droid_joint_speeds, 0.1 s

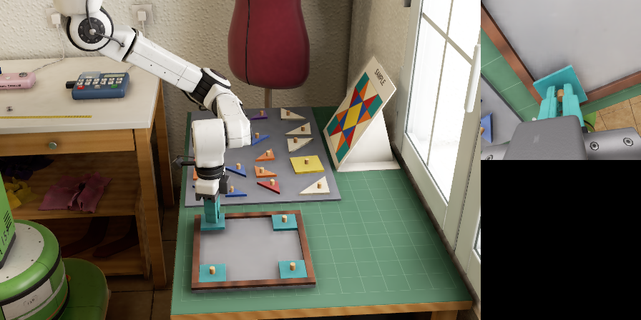R joints -21 54 92 108 -55 -98 -68, 619 -258 784, 0 0 -100, -29 -96 0, 10. Torso joints 400. Base. Camera 653 -1467 1652, 3 86 -51, 100 -5 -3

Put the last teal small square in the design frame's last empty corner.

[-0.03, -0.04, 0.06, -0.04, 0.06, 0.05, 0.03, 0.99, 0.000, 0.000, 0.000, 0.00]
